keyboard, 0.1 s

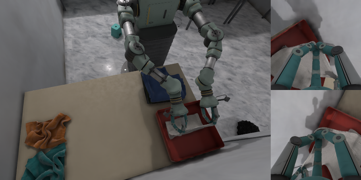R 289 718 118, 25 45 -86, 5 88 48, 1, tips 0 -4 145, 12 0 144, -4 10 143. L 472 726 170, 24 45 -86, 12 -90 -43, 0, tips 0 9 148, 3 -5 147, -7 -3 149. Base. Camera 897, 4 90 44, 100 -5 0

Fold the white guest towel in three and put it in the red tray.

R> d1 f5 s5 z23 L> d1 f5 s4 z42
